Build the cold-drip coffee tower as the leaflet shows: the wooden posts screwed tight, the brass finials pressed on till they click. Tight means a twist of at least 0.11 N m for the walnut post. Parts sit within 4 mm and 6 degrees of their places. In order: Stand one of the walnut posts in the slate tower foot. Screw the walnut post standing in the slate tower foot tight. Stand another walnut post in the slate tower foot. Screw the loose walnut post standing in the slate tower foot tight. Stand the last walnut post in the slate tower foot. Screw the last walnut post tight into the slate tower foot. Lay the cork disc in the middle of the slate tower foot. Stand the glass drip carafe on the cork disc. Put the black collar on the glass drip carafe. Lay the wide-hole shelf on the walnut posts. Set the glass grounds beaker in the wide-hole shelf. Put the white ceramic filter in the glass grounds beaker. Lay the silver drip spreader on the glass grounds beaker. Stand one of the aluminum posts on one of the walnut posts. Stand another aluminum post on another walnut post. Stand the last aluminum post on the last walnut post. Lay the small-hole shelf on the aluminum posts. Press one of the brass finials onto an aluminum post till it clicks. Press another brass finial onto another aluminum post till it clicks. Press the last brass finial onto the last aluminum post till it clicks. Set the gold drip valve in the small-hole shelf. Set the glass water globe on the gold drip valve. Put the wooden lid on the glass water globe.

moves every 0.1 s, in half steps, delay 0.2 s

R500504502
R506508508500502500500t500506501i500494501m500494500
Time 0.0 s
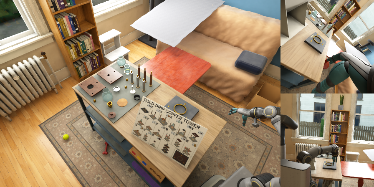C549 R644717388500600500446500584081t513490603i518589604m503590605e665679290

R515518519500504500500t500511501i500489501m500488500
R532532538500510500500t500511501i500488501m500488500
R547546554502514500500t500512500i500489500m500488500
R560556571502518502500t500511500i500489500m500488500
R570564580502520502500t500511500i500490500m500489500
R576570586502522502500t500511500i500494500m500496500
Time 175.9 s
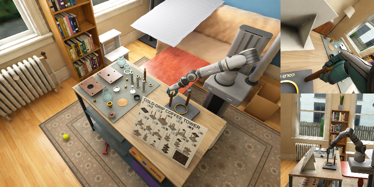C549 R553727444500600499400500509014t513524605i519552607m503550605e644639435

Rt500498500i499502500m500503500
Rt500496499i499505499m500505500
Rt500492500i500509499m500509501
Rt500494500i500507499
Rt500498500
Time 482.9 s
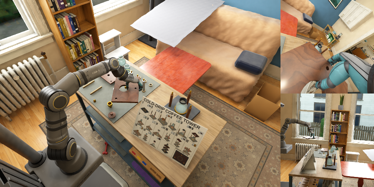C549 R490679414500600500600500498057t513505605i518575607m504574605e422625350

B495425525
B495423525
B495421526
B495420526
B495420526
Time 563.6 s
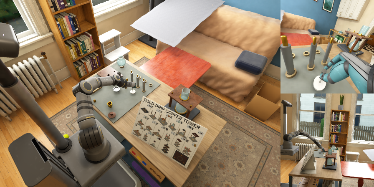C549 R479745484506588547599500488005t513526605i513550606m505537562e418667402

Ri501493497m500500497
Rt501509498i501492498
R502494500m500500497
R504474498
R514450493
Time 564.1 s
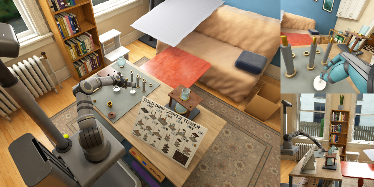C549 R479745484506588547599500488003t513527605i513549606m505537560e418667402

R535428480i502491497m500500497
R558414467
R580408454
R593406449i501492497m500501498
R599406443
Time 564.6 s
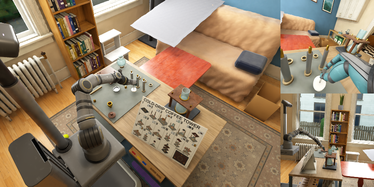C549 R485733481506588548599500488003t513527605i514549606m505537556e421656399

R603406443
R603408441
R603408441500502500500
R603408441
R605408441
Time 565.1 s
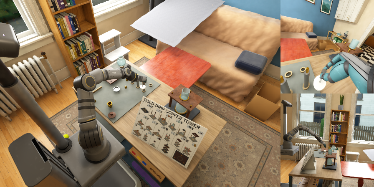C549 R504714470506588548599500488004t513527605i514549606m505538554e432642392

R605410441
R609414439
R609418438
R613422438
R615426436
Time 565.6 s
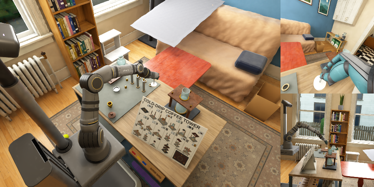C549 R525696459506588548599500487004t513527605i514549606m505538554e445634383

R617430436
R619434436
R621440436
R624452434
R624472434
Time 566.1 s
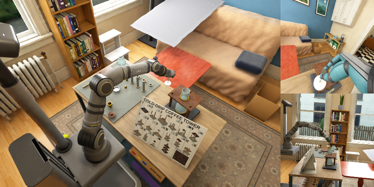C549 R548681446506588547599500487004t513527605i514549606m505538554e458634377

R615502440
R595528453
R562544469
R531544484
R512530493
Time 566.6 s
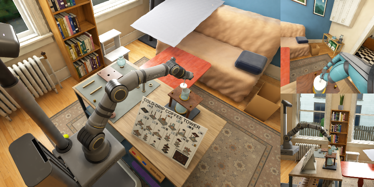C549 R570679435506588547599500487004t513527605i514549606m505538554e473641375

R502518498
hold
R500504500
hold
hold
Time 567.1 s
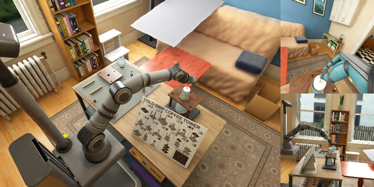C549 R572684434506588548599500487004t513527605i514549606m505538554e474642375

hold
hold
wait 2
Rt502509498
R498502498
hold
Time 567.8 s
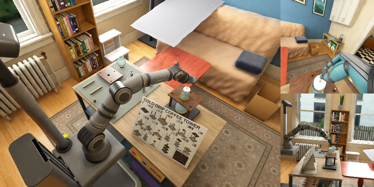C549 R573683434506588548599500487004t513527605i514549606m505538554e474642375

hold
hold
R500502500
R500506502498500500500
R500510504496500502500
R500514504
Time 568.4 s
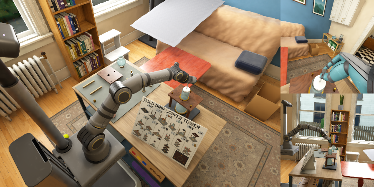C549 R572684434506588548599500487004t513527605i514549606m505538554e474642375

R500516502
R500516500
R500518500
R500518500
R500518500
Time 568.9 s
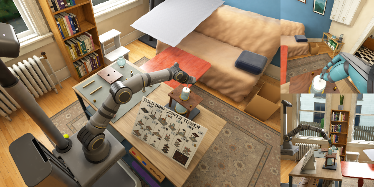C549 R572686434506589546599500487004t513527605i514549606m505538554e474643376

R500518498
R500516498
R500518498
R500518498
R500518500
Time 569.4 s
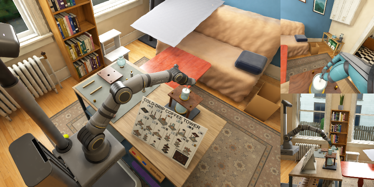C549 R572689434506589546599500487004t513527605i514549606m505538554e474643376

R500518500
R500518500
R500518498
R500518498
R500518498
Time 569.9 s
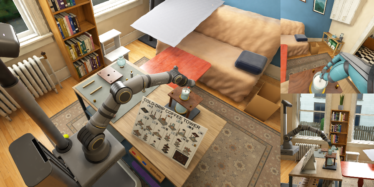C549 R572692435506589546599500487004t513527605i514549606m505538554e475644377

R500516498
R500516500
R500516500
R500518500
R500518498
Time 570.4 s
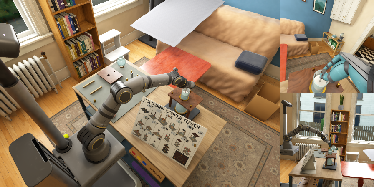C549 R572695434506589546599500487004t513527605i514549606m505538554e475644377

R500518498
R500518498
R500518500
R500518500
R500516500
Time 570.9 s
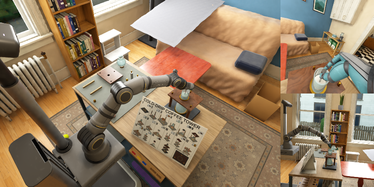C549 R572698434506589546599500487004t513527605i514549606m505538554e475645377

R500516500
R500518498
R500518498
R500518498
hold
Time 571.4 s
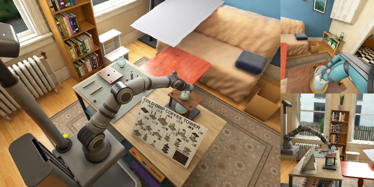C549 R572701435506589546599500487004t513527605i514549606m505538554e475645378

hold
hold
hold
Rt500505499i500496499
Rt500501500i500499500
Rt500499500i500501500
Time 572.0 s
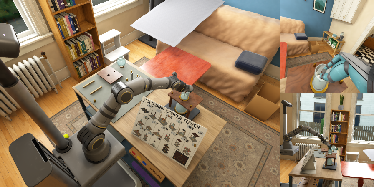C549 R572703434506589546599500487004t513527605i514549606m505538554e476646378

Rt500499500i500501500
Rt500498500i500502500
Rt501497500i500503500
Rt500496499i499505499m500500502
Rt500498499m500501503
Rm500499505
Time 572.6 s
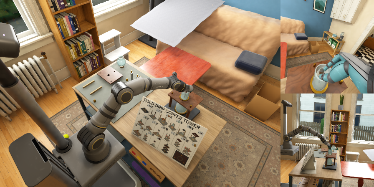C549 R572703434506589546599500487008t513524605i513552606m505538554e476646378

Rt499499500i500501500m500500503
Rm500500502
R500500498m500500502
Rm500500502
R500498496t499499500
R500496496m500500501
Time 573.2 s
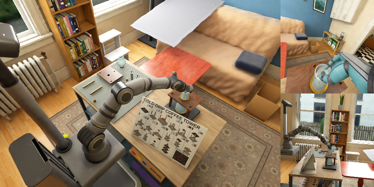C549 R572703434506589546599500487011t513524604i513556605m505537560e476646378

R500494496m500500501
R498488492
R497476486
R489462479500498500500m500499501
R467448476496494502500
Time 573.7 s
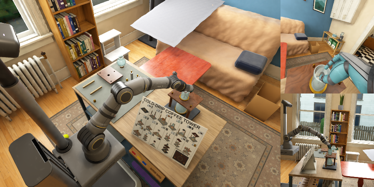C549 R572701433506589546599500487011t512523604i513556605m505537561e475644377

R437450481492490502500t501501500
R404466497488486501500
R383490514486486501500
R374520532488488501500
R376542544492492502500
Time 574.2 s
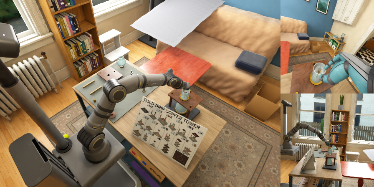C549 R559693431503591542600500493010t513524604i513556605m505536562e465634373

R377556552
R379560554496496502500
R379560554
R381560554496496500500
R383560554
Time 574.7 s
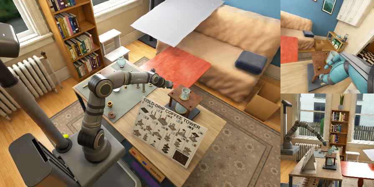C549 R535702440501592538600500498010t513524604i513556605m505536562e451630376

R383560554498496500500
R383560556498496500500
R383562554496496502500
R383562556
R385562556496496500500
